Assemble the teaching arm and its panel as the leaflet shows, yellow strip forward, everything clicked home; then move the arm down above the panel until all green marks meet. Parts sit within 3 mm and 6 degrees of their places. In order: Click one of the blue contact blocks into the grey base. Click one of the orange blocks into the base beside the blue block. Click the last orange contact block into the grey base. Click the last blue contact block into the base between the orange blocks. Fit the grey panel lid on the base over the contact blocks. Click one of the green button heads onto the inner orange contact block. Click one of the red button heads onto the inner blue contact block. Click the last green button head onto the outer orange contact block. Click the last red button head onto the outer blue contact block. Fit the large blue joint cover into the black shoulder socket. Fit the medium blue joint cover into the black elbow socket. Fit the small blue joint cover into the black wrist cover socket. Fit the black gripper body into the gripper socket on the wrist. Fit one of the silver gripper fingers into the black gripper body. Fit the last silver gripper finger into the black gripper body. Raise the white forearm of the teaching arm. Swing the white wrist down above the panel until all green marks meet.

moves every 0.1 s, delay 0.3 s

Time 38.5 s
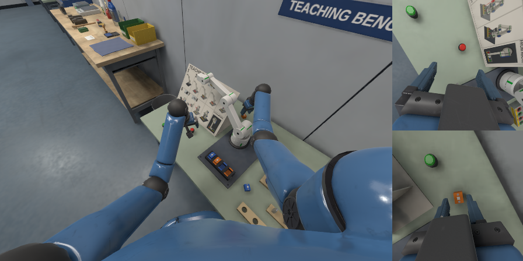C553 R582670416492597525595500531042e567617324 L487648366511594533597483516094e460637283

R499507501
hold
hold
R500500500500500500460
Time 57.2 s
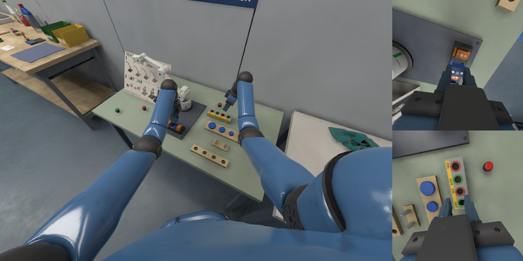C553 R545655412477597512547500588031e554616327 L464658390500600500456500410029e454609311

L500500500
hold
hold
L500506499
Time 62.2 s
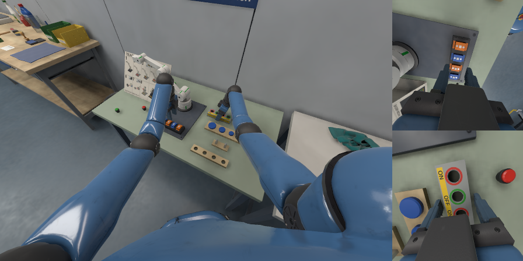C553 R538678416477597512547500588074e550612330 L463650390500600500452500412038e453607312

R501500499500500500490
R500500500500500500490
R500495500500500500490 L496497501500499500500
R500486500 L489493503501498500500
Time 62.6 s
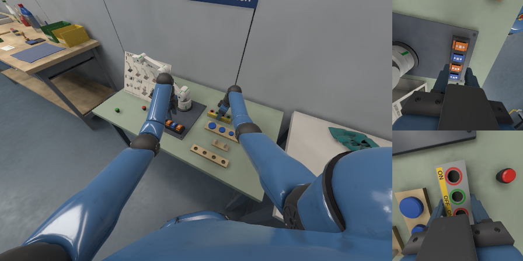C553 R539678416477597512547500588056e551612330 L463650390500600500452500412038e453607312

R500479500 L480487505502497500500
R499476500 L472482507503495500500
R495478498 L465478509504494500500
R487483497 L461476510505493500500
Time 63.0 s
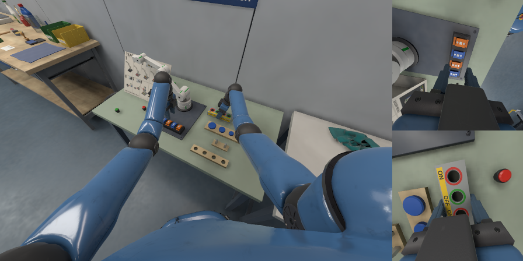C553 R539673416477597512547500588056e550613329 L458647391500600502454501411038e450606312

R477488495 L459474510505493500500
R466488492499500500500 L458473509505493500500
R457488490 L460474509505493500500
R452489488 L464477508505494500500
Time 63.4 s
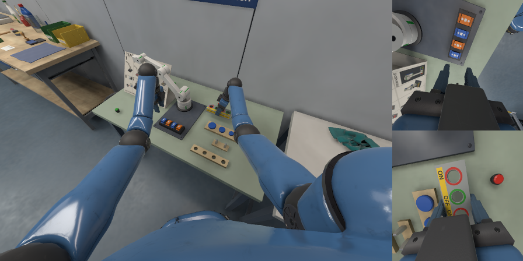C553 R531665415477597511547500588056e548614328 L439635396499600509465509407038e442603315

R451491487 L471482505504495500500
R452492487499501500500 L479486504503496500500
R452491487 L488491503
R452491486 L495496501501499501500
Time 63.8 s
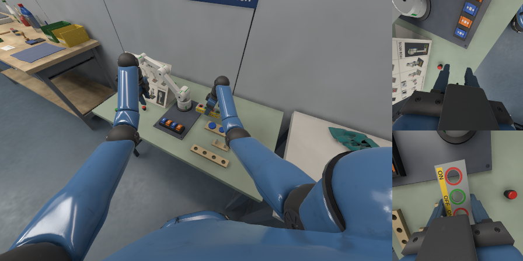C553 R510660409478597511547501588056e538617326 L424626399499599516473515405038e434598316

R451492485
R451493485 L501500499500500500500
R452493485501500501500
R452493485
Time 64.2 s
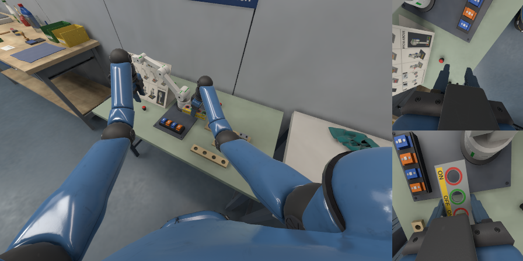C553 R488657403478597510548501588056e527617323 L422625400498598517475516405038e432597316

R454495485
R458497485500501500500
R465500487
R475502491
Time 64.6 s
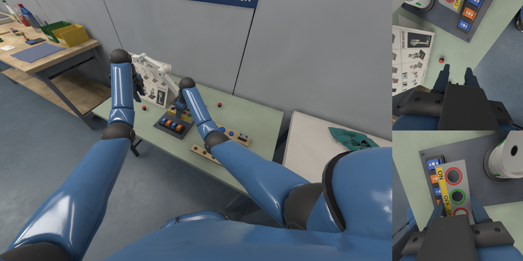C553 R469655397478597511548501588056e517615320 L422625400498599517475516405038e433597316

R486503495501500501500
R495501498
R500500499500500500500
hold
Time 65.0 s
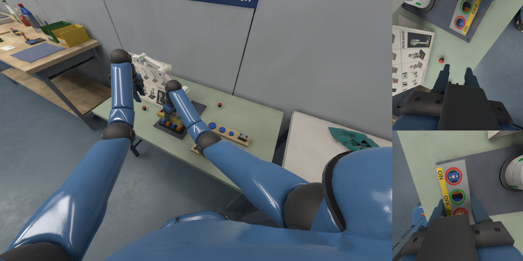C553 R457656393477597512549500587056e511614318 L422625400498599517475516405038e433597316

R500499499
R500503499
R500510498
R501514498
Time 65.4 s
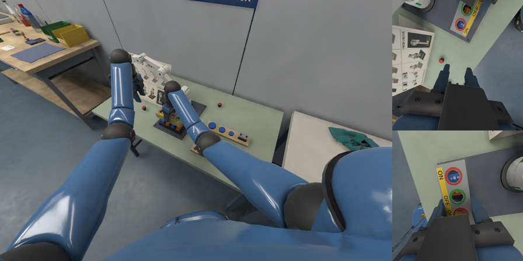C553 R457656393477597512549500587056e511614318 L422625400498599517475516405038e433597316

R501515499
R501514500
R500512500
R500510499
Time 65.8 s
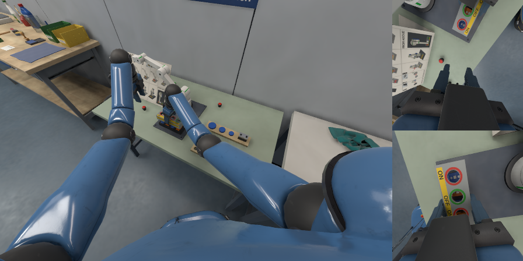C553 R458662392477597512549501587056e511615317 L422625400498599517475516405038e432597316

R500508499
R500509499
R500509500
R500506500
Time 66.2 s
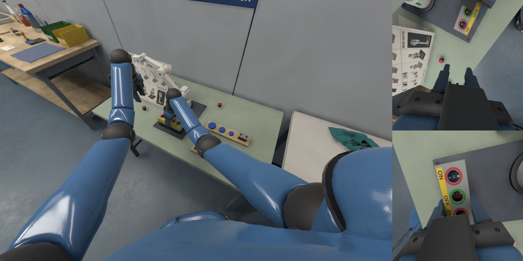C553 R458667392477597512549501587056e512616317 L422625400498599517475516405038e433597316

R501503499500500500500
hold
hold
R500504499
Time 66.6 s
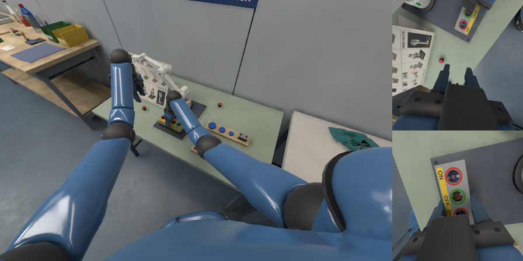C553 R458669393477597512549500587056e511616317 L422625400498599517475516405038e432597317

R500506499
R499508500
R499510500
R499511500
R500510499 L499501502
